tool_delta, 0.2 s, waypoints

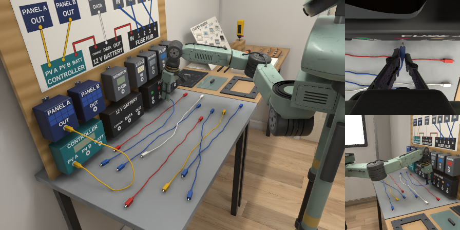R -62 580 1179, -22 97 13, 50 0 87, 12. Base. Camera 648, -3 51 86, 100 6 0

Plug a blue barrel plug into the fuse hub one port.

R508499502500500500488 B500500500
